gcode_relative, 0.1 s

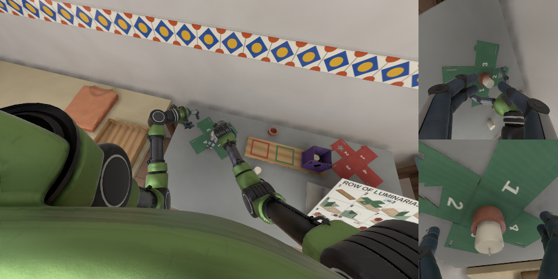R 552 112 25, 5 30 -95, -99 14 0, 126, tips 0 -90 136, 12 90 137, -12 89 138. L 536 229 169, 38 -35 -86, 67 -54 52, 33, tips 0 25 145, 12 -25 146, -12 -25 147. Base. Camera 93 18 908, 43 12 -90, 27 -96 0

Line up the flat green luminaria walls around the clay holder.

T1 G91 G1 X-0.7 Y0.0 Z-0.7 A-3.3 B0.2 C1.3 S126.1
T1 M100 (middle) 0.0 -1.9 1.5
T2 G91 G1 X0.0 Y0.0 Z0.0 A0.0 B0.0 C0.0 S33.0
